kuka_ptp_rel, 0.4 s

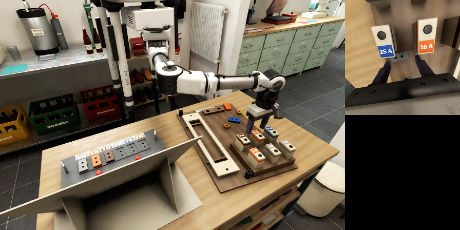R joints 26 90 -91 91 91 -89 72, 763 185 61, -1 0 -100, -12 -99 0, 66. Torso joints 670. Base. Camera 1094 -419 579, -69 41 -60, 51 86 -1

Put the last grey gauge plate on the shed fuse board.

PTP_REL {A1 -1.52, A2 -0.85, A3 -0.61, A4 -1.44, A5 -0.83, A6 0.61, A7 0.10}
SET_torso({t1 1.1})
